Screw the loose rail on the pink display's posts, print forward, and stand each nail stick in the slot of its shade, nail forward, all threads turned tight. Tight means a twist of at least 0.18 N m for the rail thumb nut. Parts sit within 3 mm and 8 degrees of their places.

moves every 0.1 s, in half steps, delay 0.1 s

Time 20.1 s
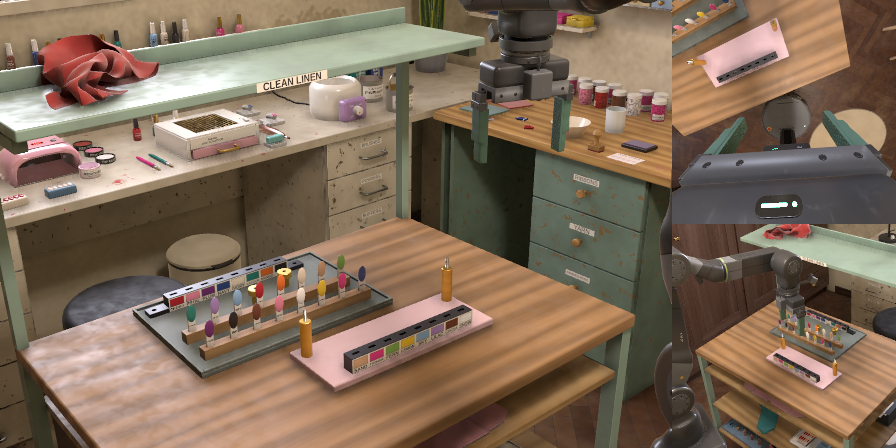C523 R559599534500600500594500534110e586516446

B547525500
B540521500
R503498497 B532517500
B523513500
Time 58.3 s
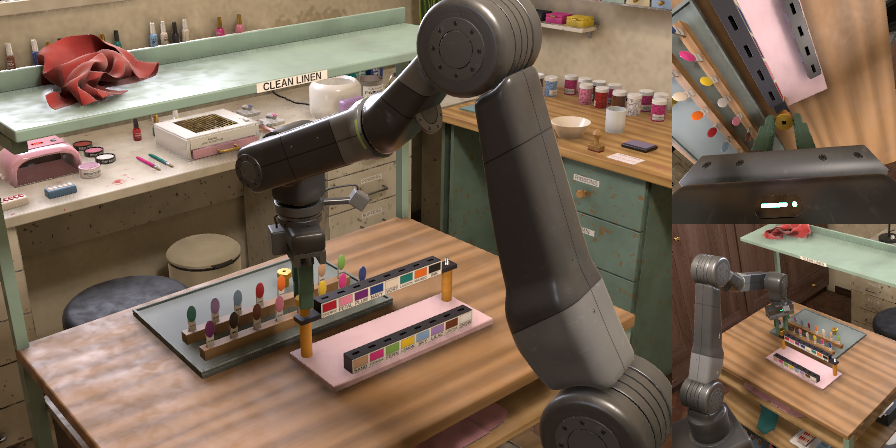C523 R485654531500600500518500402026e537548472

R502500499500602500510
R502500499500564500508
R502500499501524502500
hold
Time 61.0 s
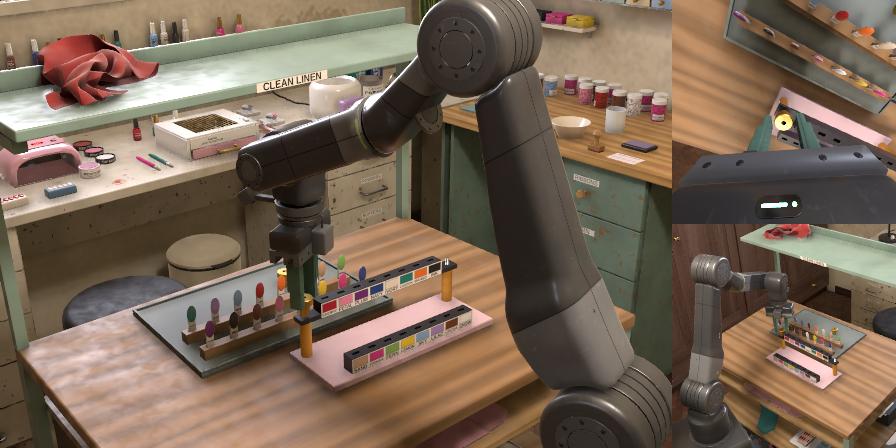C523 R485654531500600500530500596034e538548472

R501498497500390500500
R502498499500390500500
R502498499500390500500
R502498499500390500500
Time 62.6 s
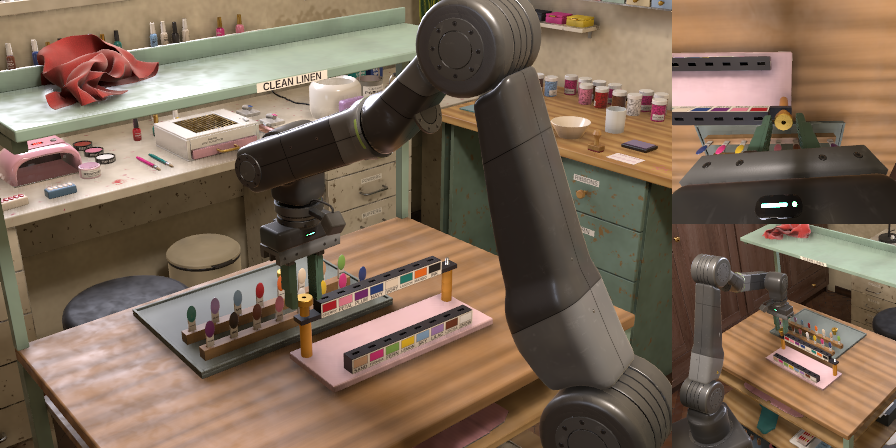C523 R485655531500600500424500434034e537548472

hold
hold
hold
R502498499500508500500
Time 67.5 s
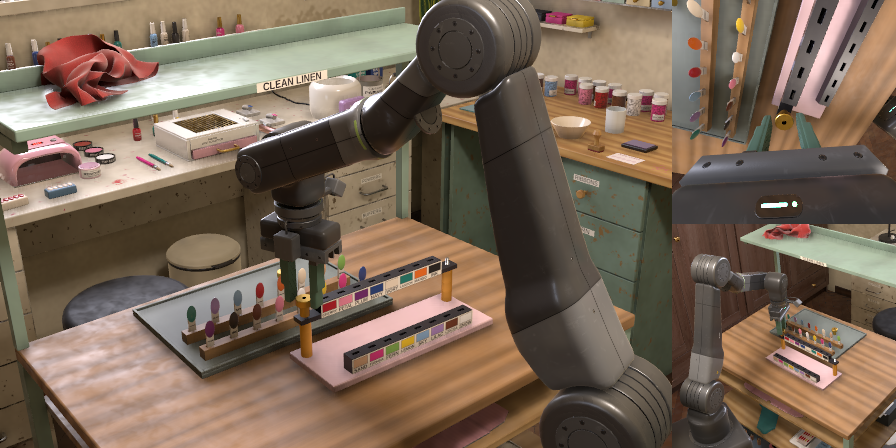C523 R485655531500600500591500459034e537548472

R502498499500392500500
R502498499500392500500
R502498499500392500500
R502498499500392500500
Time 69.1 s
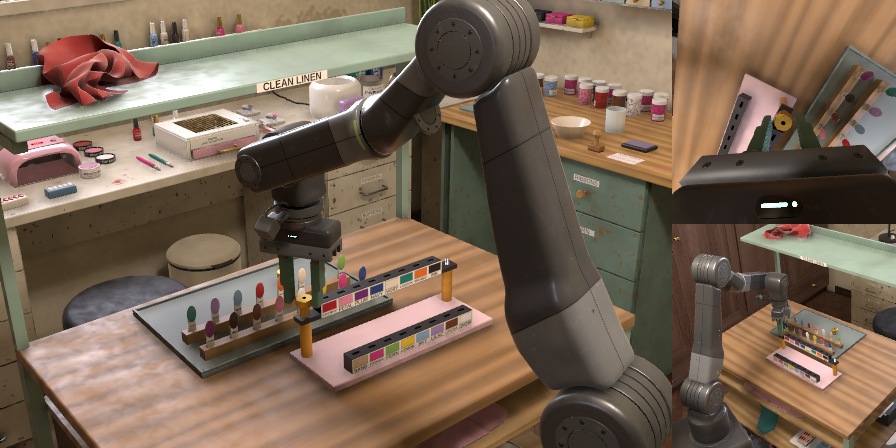C523 R485655531500600500404500527034e537548472

R502498499500392500500
R502498499502398499500
R501498497500436500500
R503498497500478500500
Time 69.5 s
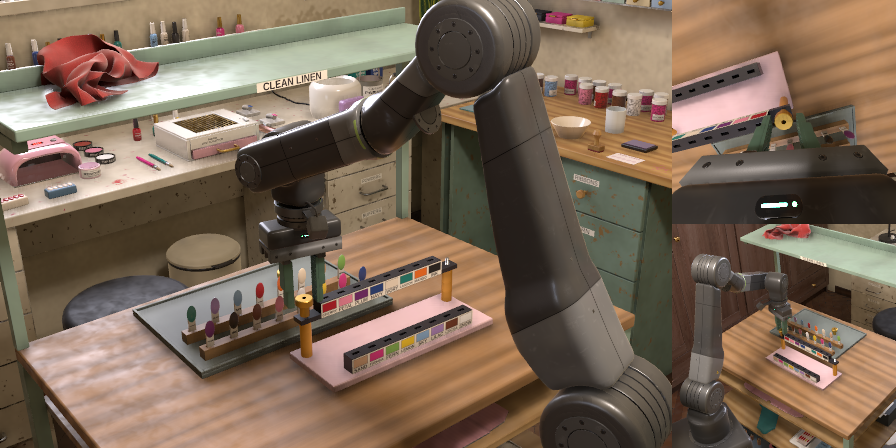C523 R485655531500600500413500450034e537548472

R502500499
R502500499501500502483
hold
hold
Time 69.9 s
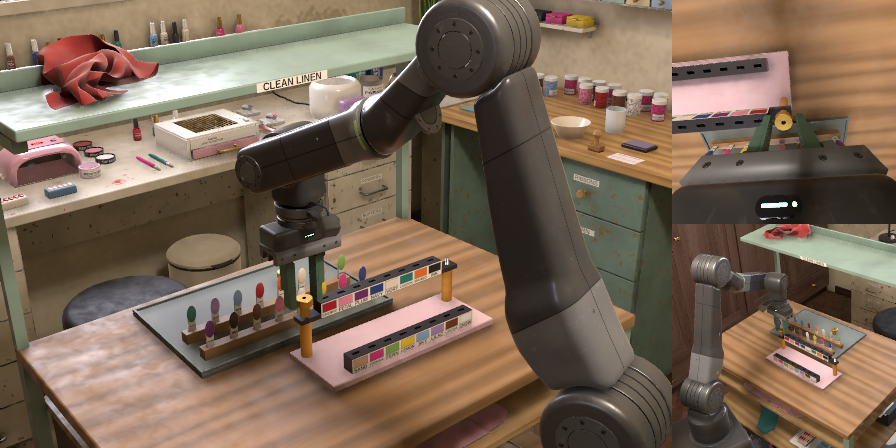C523 R485655531500600500419500441034e537548472

hold
hold
hold
R502498499500508500500
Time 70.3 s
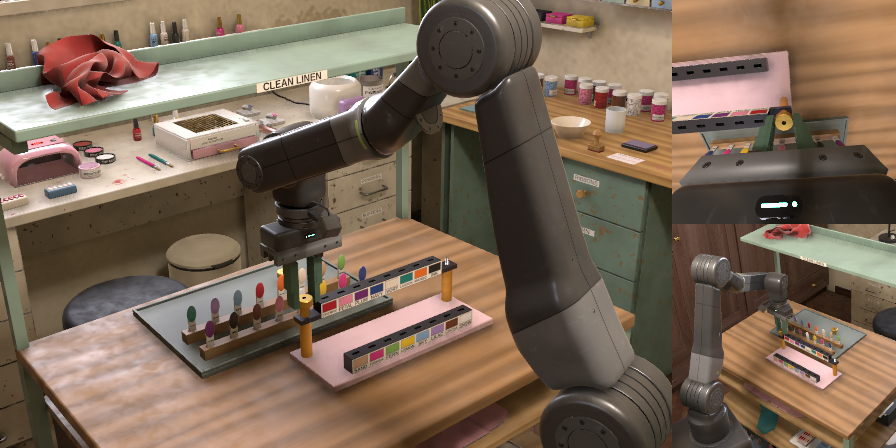C523 R485655531500600500419500441026e537548472

R502498499500546500500
R502498499500586500500
R502498499500604500500
R502498499500608500500
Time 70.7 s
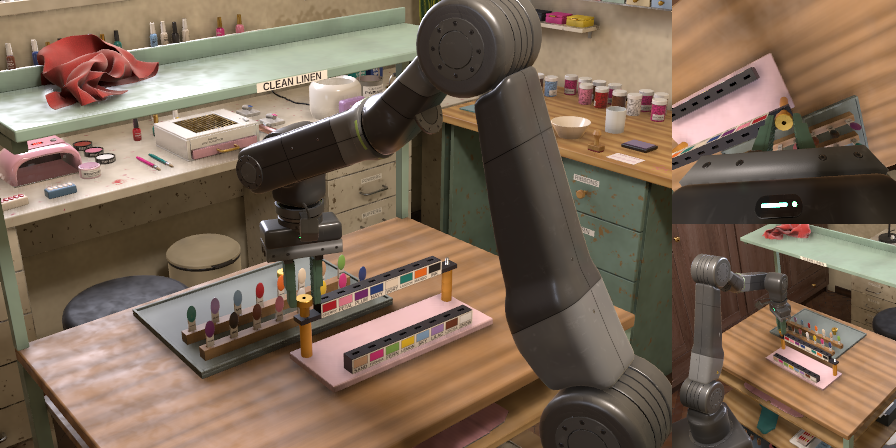C523 R485655531500600500402500481026e537548472

R502498499500608500500
R502498499500608500500
R500498500500608500500
R500498500500608500500
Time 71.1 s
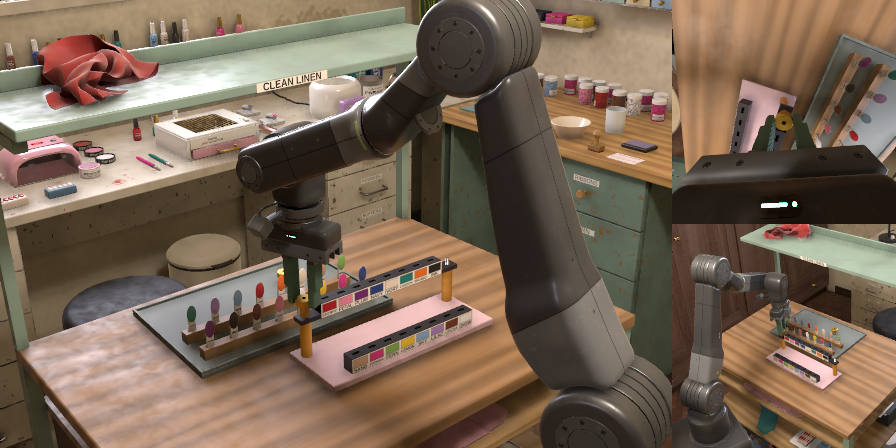C523 R485655531500600500419500559026e537548472

R500498500500608500500
R500498500500608500500
R500498500501608502500
R500498500501608502500
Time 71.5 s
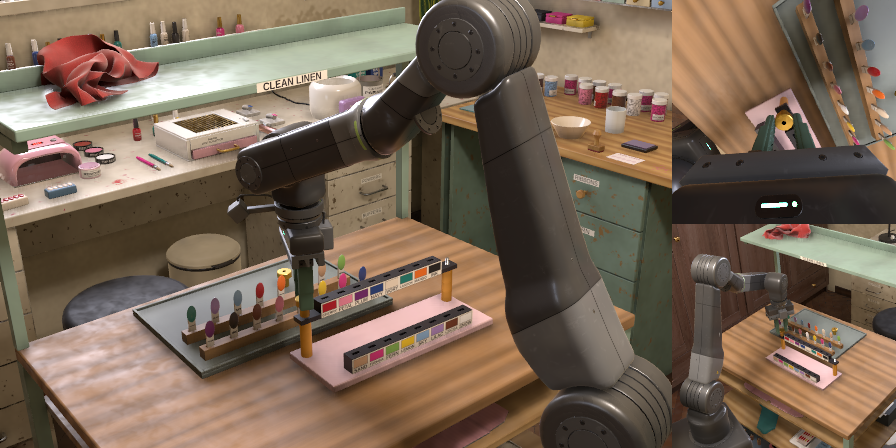C523 R485655531501600500488500599026e537548472

R500498500501608502500
R500498500500608500500
R500498500500608500500
R500498500501608502500
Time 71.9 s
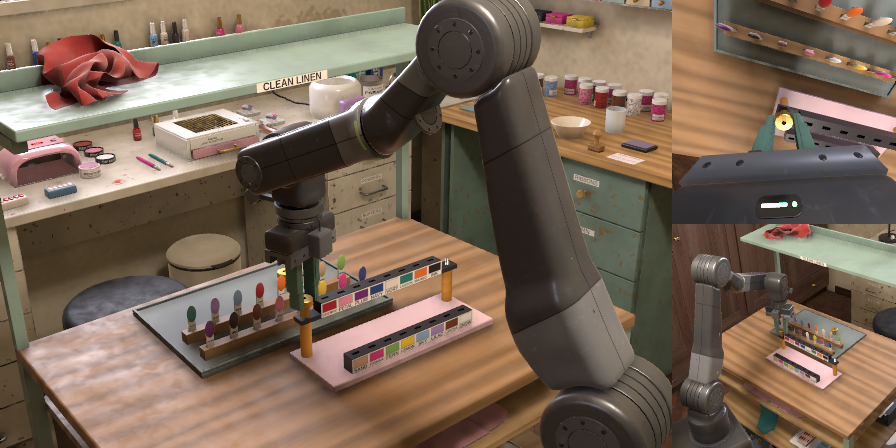C523 R485655531501600500564500577026e537548472

R500498500501608502500
R500498500501608502500
R500498500501608502500
R500498500501608502500
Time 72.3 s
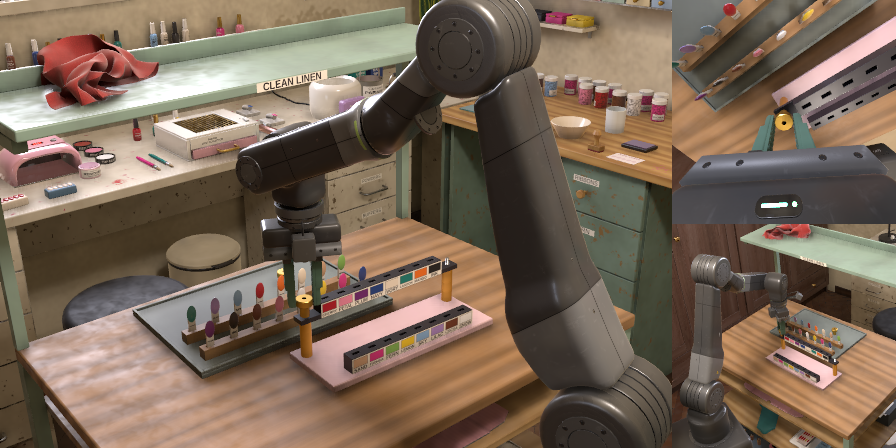C523 R485655531500600500600500506026e537548472

R500498500501608502500
R500498500501608502500
R500498500500610500500
R502498499500610500500
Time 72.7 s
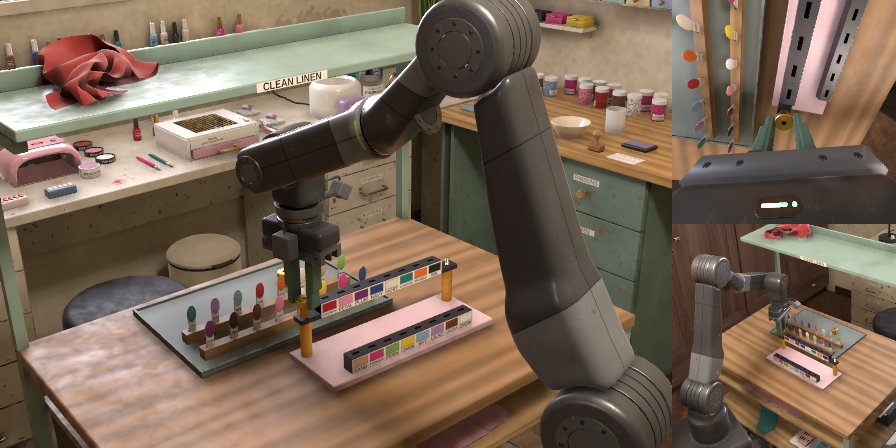C523 R485655531500600500573500431025e537548472

R502498499501608502500
R502498499501602502500
R502498499500572500500
R502498499500538500507
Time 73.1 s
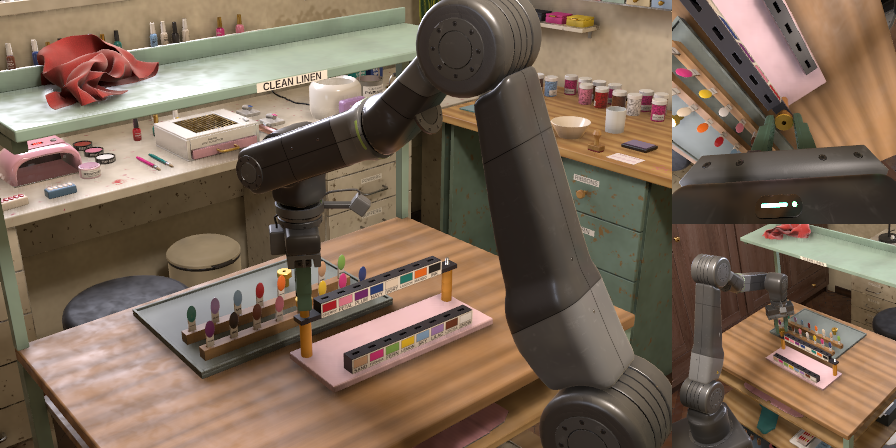C523 R485655531500600500502500400027e537548472

R502498499500516500500
hold
hold
hold
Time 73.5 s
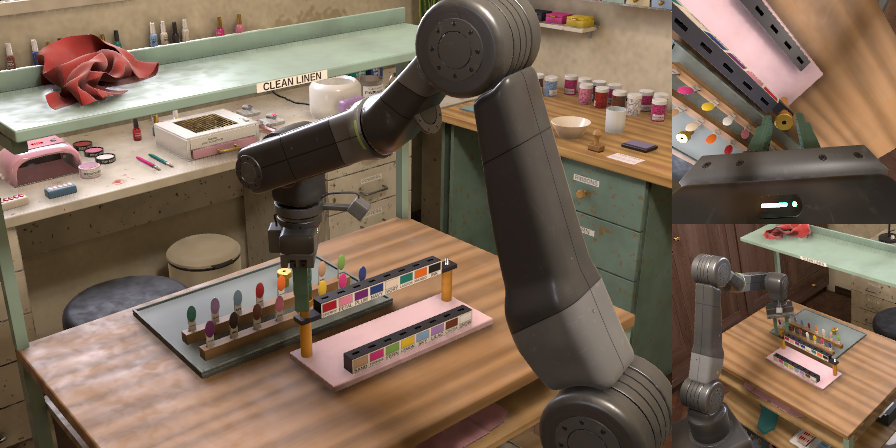C523 R485655531500600500495500400034e537548472

hold
R503480501
R500464506502496499500
R498466520502490499500
R495480535500484500504
R491492554500476500500
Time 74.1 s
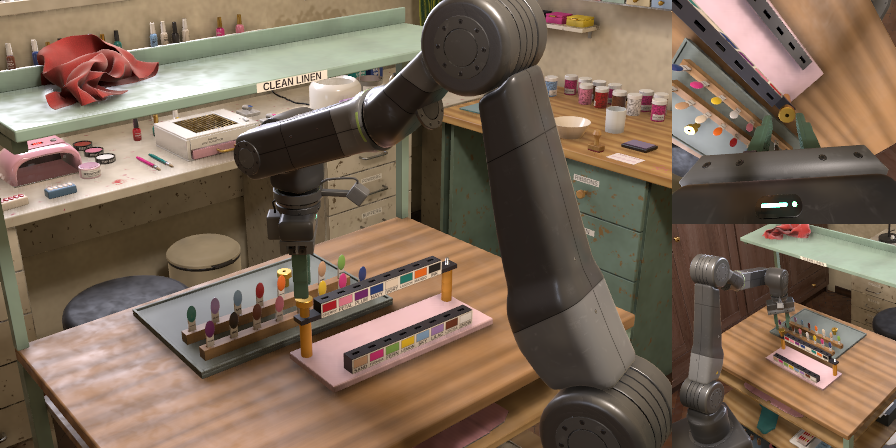C523 R484650533500600500498500400034e538547471

R487500568500468500500
R485508575500466500500
R486512577500466500500
R487520576500464500500
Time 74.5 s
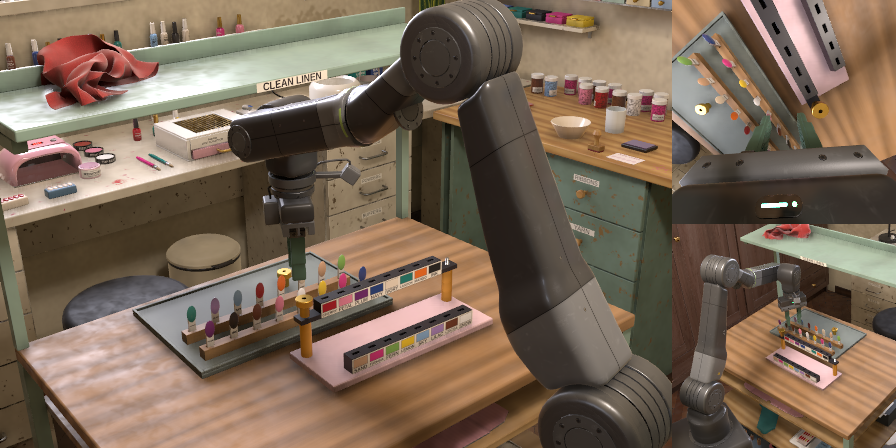C523 R481649547500600500520500402038e533552480

R487524574500464500500
R485516575501464502500
R486508577501466502500
R486508577503466501500
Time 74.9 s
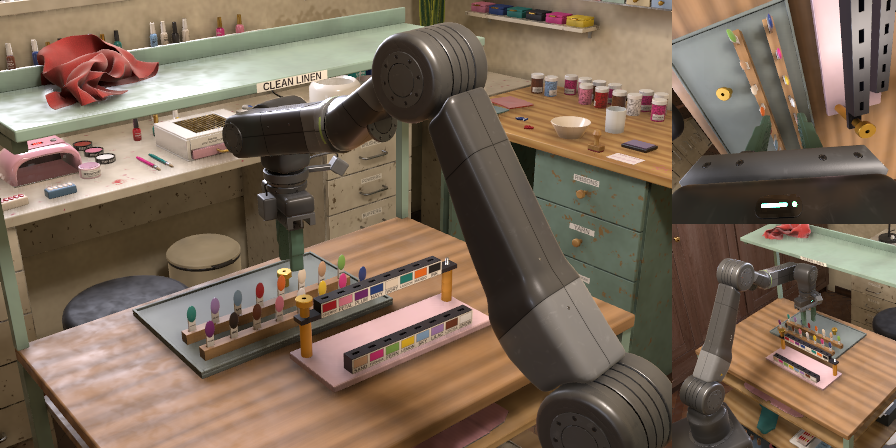C523 R478654564500600499546499411038e526561493

R487516576502464499500
R487522574500464500500
R486528570500468500500
R490532558503474501500
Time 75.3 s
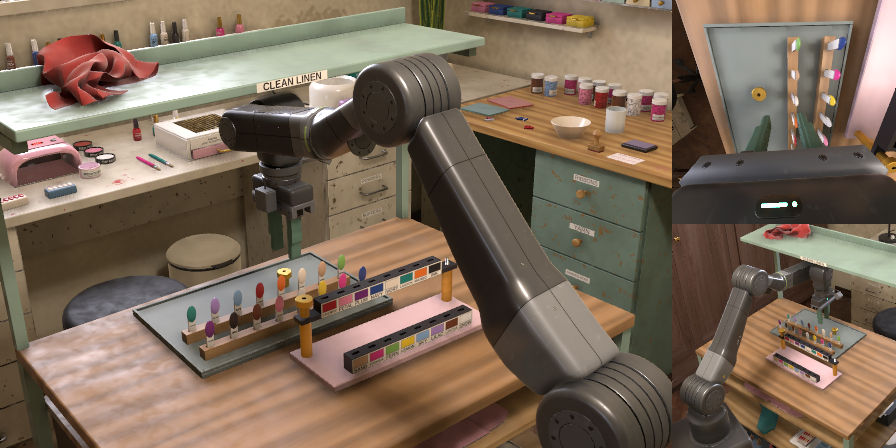C523 R474657581500600500568499427038e520573505

R493534542503480501500
R498530524500488500500
R499528511500494500500
R501520502
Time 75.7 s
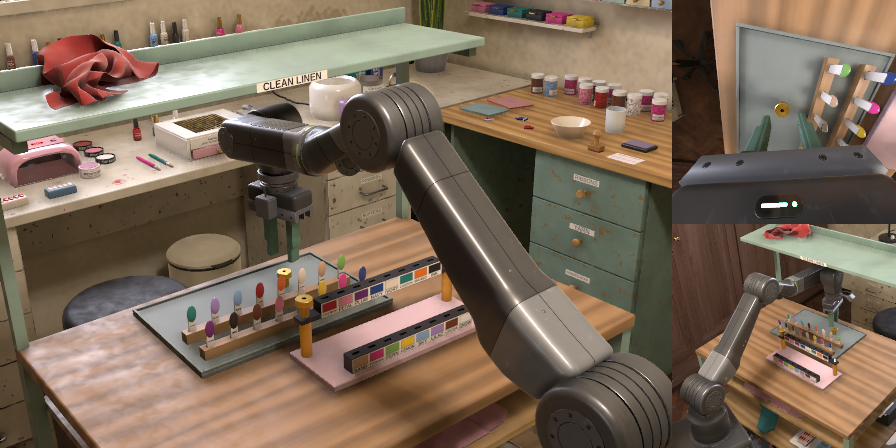C523 R472665591500600500579500438038e517583513

R501512497
R501506497
R502502499
R502500499
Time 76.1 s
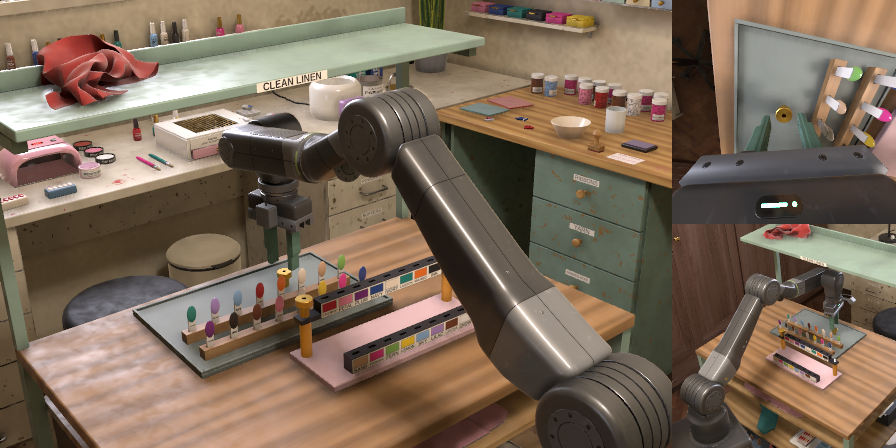C523 R472669591500600500579500439038e516584513

hold
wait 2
R502508499
R504518499
R504522499
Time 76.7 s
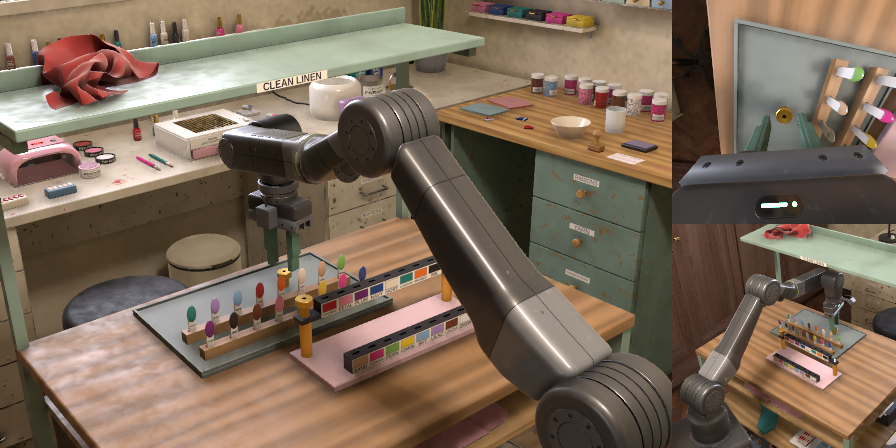C523 R472670591500600500579500439038e516585514

R502518499
R501510497
hold
hold
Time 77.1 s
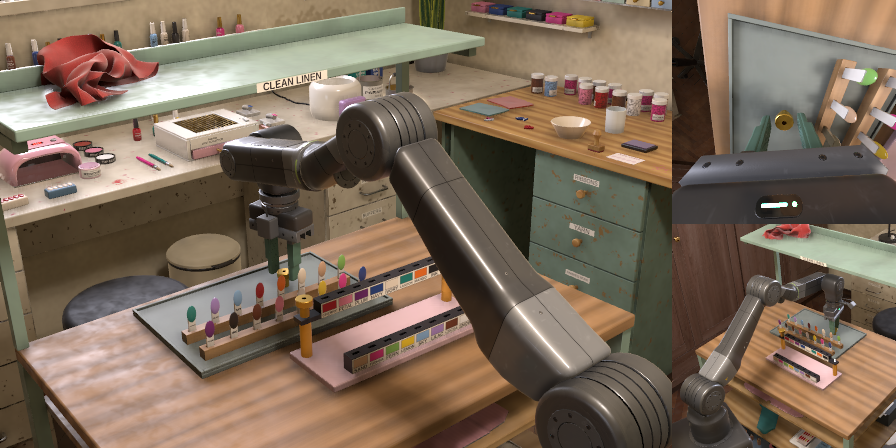C523 R472674592500600500579500439038e515586514

R502498499500500500480
hold
hold
hold
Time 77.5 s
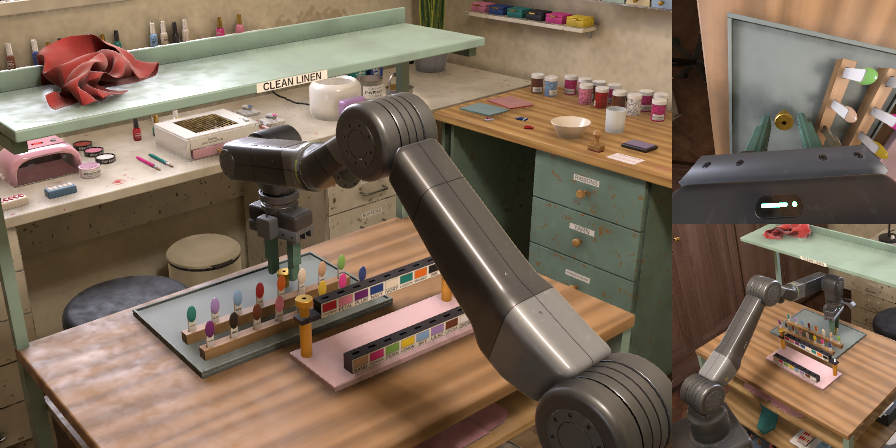C523 R472674591500600500579500439038e515586514

hold
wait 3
R504478499
R504458499
R512442498501496502500
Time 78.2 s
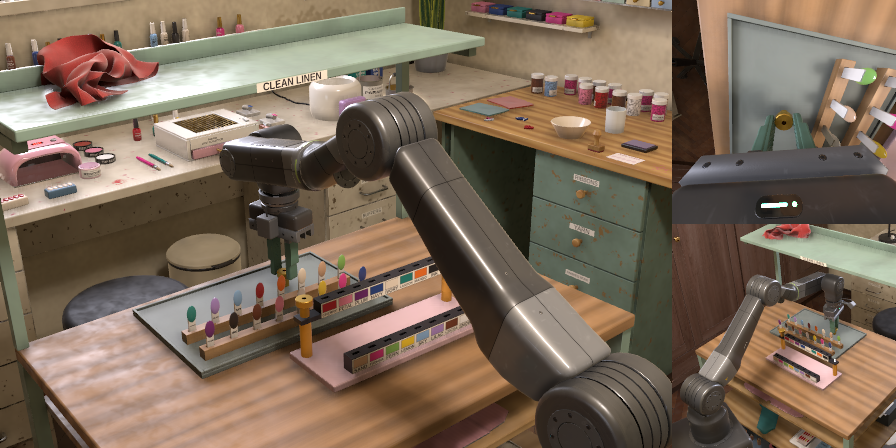C523 R472672591500600500579500439026e516585514

R527440497500492500500
R550442498500484500500
R569452498500474500500
R585464495500470500500
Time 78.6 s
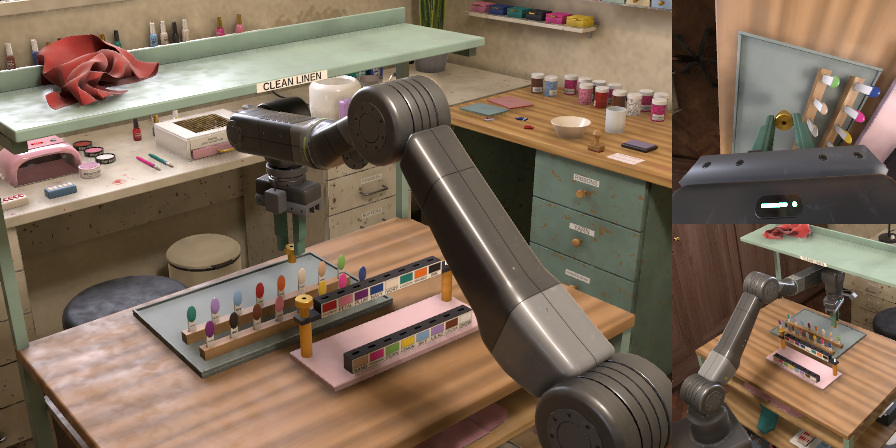C523 R478660591500600500583500444026e520579511

R592478490500466500500
R594490485500464500500
R595496483499464498500
R592492480499466498500
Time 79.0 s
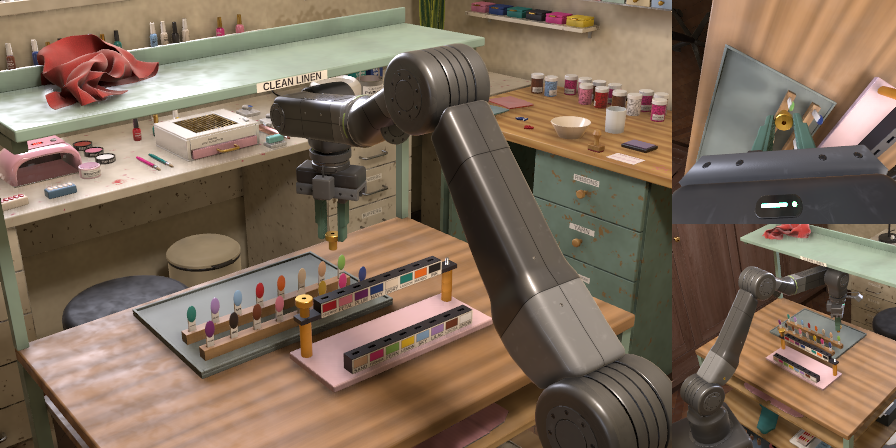C523 R499655589499600500596501470026e534566507

R591486476500466500500
R590480472500464500500
R588478468500464500500
R587478464499464498500
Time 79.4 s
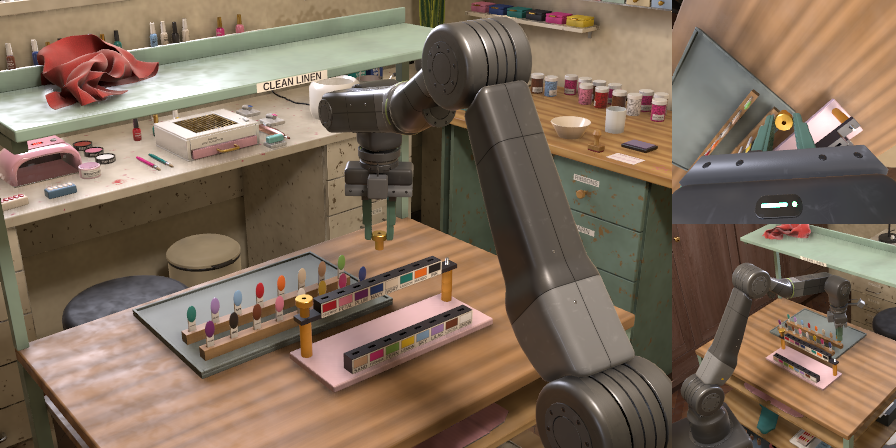C523 R517653585499600500600501493026e543559502

R587480463499466498500
R578484463500468500500
R568490464500472500500
R548496473499480498500
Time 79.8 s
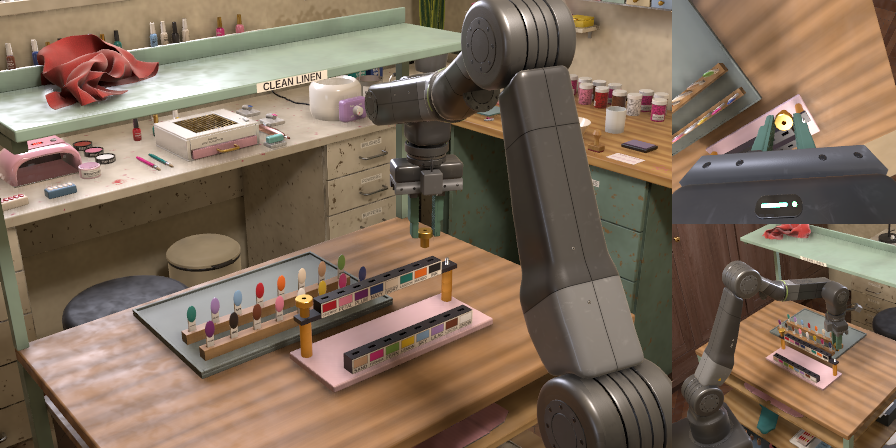C523 R537649576499600500598501522026e554551492

R528504484499488498500
R514510491
R505510496500498500500
R499506498
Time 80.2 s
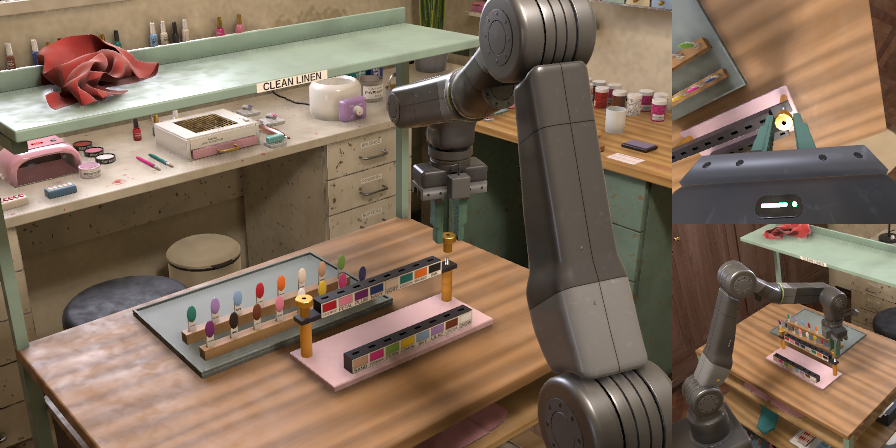C523 R543650573500600500595500530026e556550491

R499502498
hold
hold
hold
R499500498
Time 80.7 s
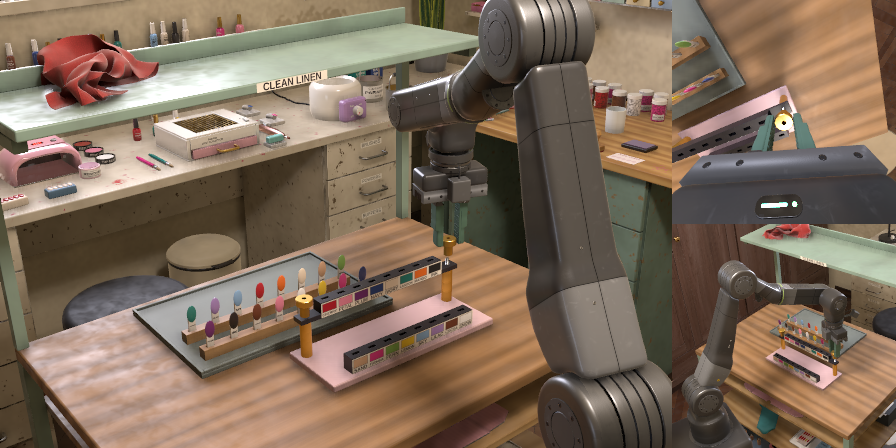C523 R543651573500600500595500530026e556550491

R499502496
R499506496
R499508498
R501508497
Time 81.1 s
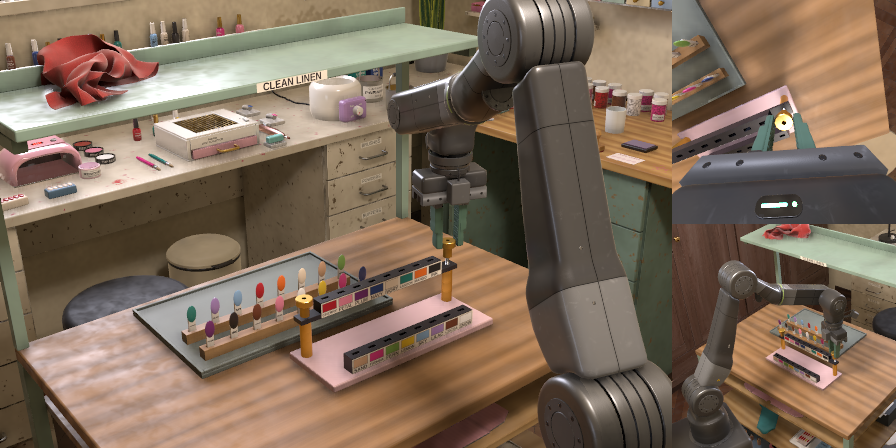C523 R542652573500600500595500530026e555550492

R501508497
R501508497
R499508498
R501498497
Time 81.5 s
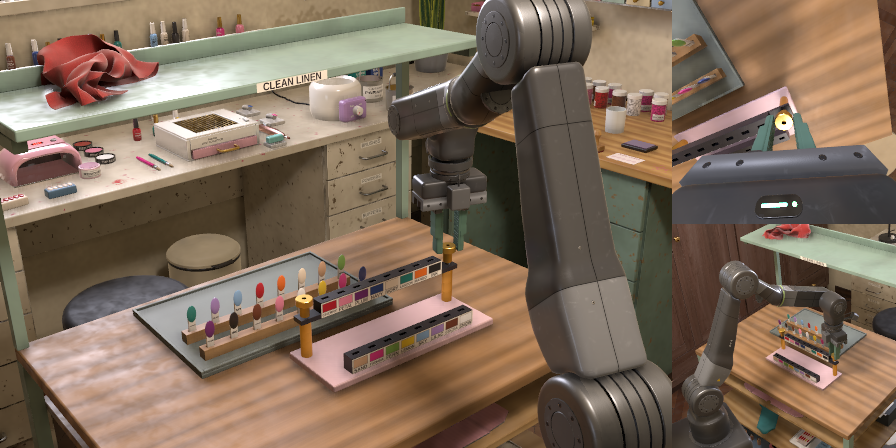C523 R543654573500600500595500530026e555551492

R499498498
hold
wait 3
R499498498500546500500
R499498498500592500500
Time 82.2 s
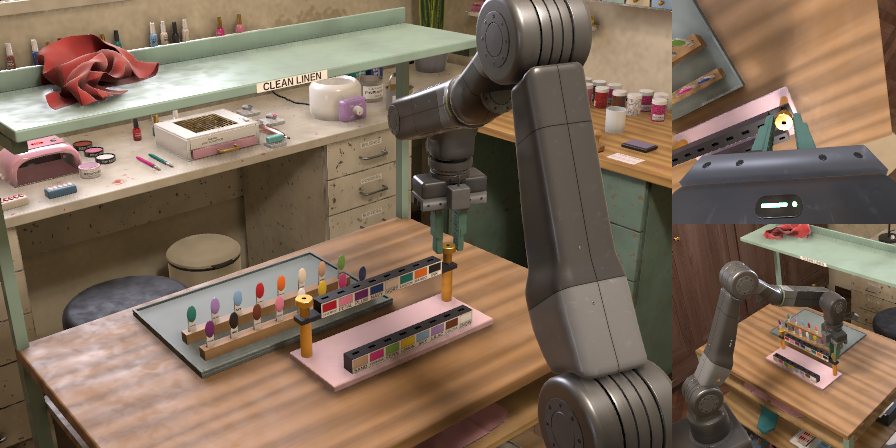C523 R542654573500600500597500526026e555551492

R499498498500608500500
R499498498500608500500
R501498497500608500500
R501498497500608500500
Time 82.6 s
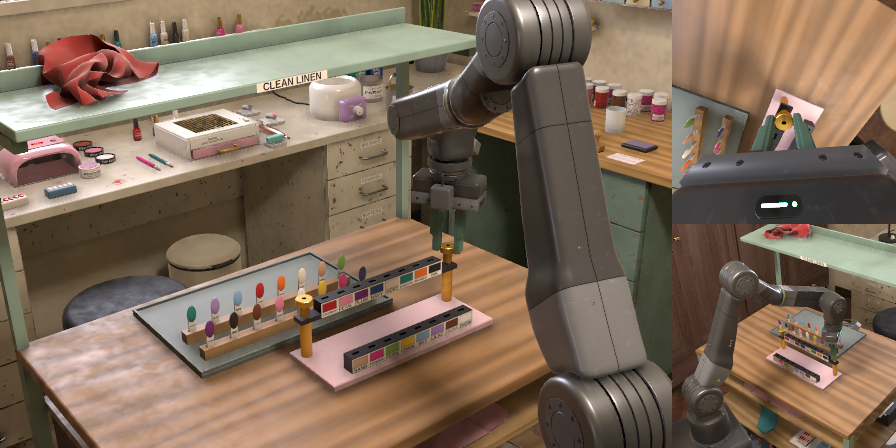C523 R542654573500600500586500448026e555551492

R501498497500610500500
R501498497500610500500
R501498497500608500500
R501498497500608500500
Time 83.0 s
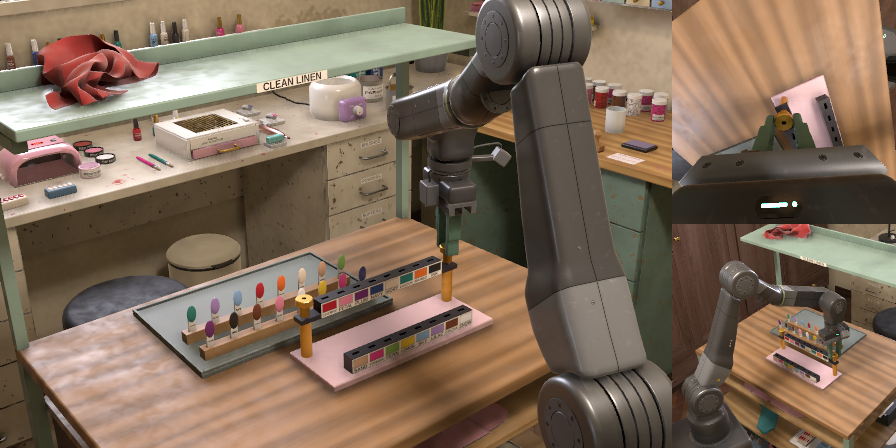C523 R542654573500600500520500402026e555551492

R501498497500610500500
R501498497500610500500
R501498497500608500500
R501500496500600500510
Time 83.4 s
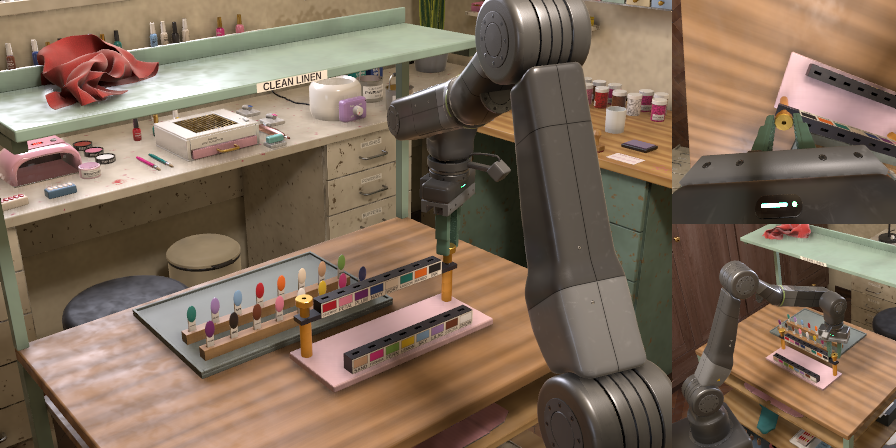C523 R542654573500600500442500419026e555551492

R501498496500564500508
hold
hold
R500500500500500500500
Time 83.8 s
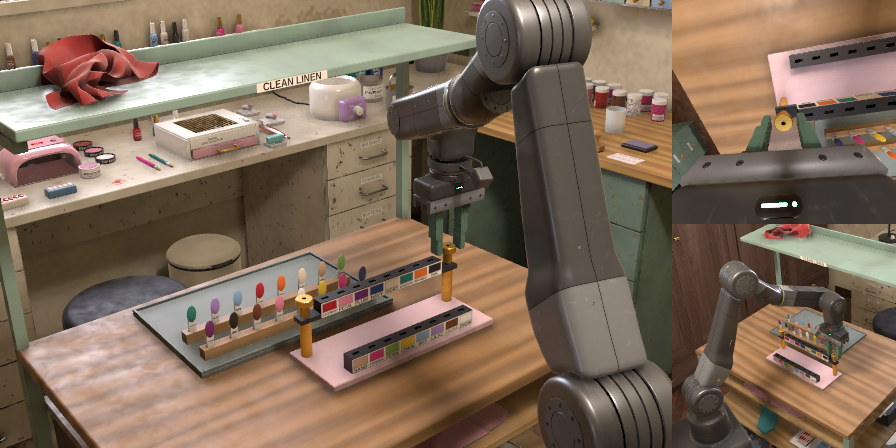C523 R542654573500600500415500447036e555551492

hold
hold
R501498497
hold
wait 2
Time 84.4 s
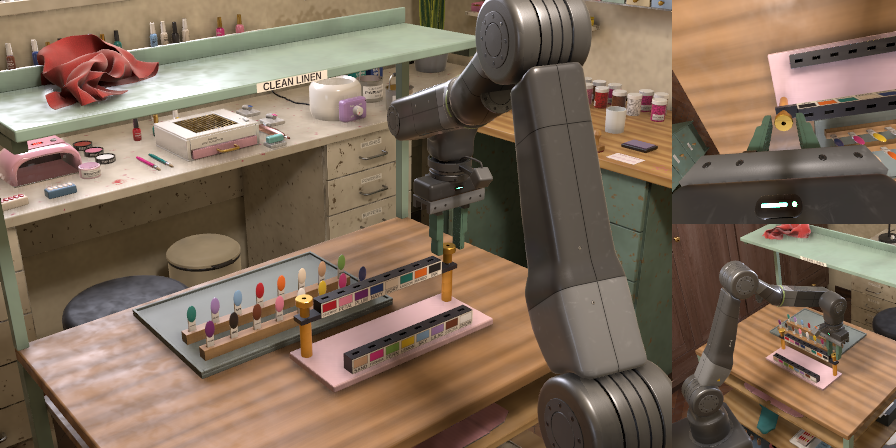C523 R542654573500600500415500447034e555551493

R501498497500454500500
R501498497500408500500
R499498498500390500500
R500498500500390500500
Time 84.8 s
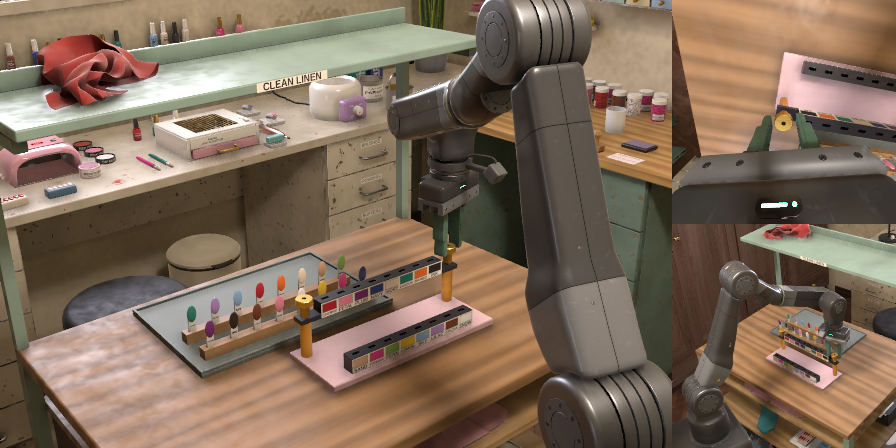C523 R543654573500600500446500416034e555551492

R500498500500390500500
R501498497500390500500
R501498497500390500500
R501498497500390500500
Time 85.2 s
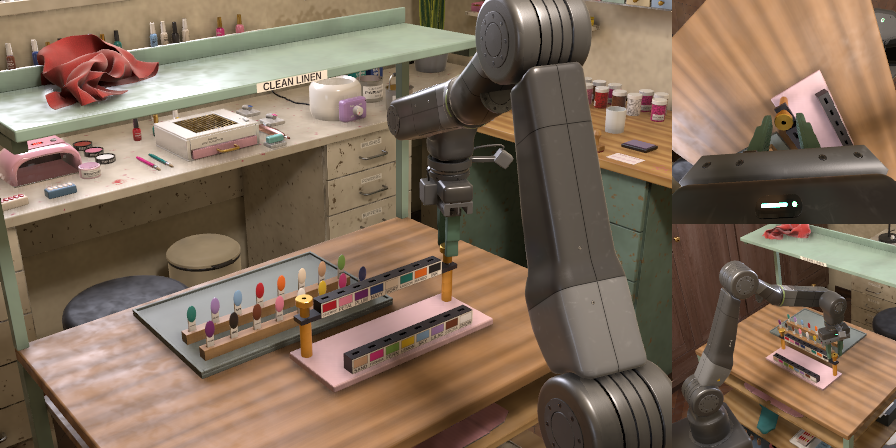C523 R542654573500600500527500404034e555551492

R500500500500390500500
R500500500500388500500
R501498497500388500500
R501498497500390500500
